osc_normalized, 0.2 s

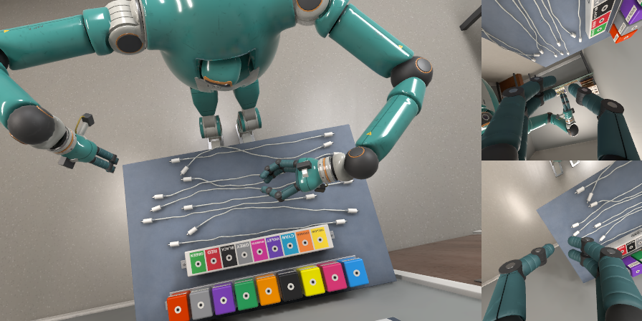R 363 -366 253, 7 11 -99, 42 90 13, 20, tips 0 -20 144, 12 17 146, -12 17 146. L 491 43 241, -7 -84 -53, 87 -31 38, 18, tips 0 19 144, 12 -16 146, -12 -16 146. Base. Camera 618 -48 992, -26 5 -97, 18 98 0

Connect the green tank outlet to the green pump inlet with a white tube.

[0.048, -0.018, -0.057, 0.028, -0.017, -0.070, 0.75, 0.000, -0.011, 0.008, 0.000, 0.014, 0.002, 0.000, 0.014, 0.002, 0.035, 0.040, -0.054, -0.128, 0.081, 0.182, 0.63, 0.000, 0.052, 0.019, 0.000, -0.045, 0.014, 0.000, -0.045, 0.014, 0.000, 0.000, 0.000]
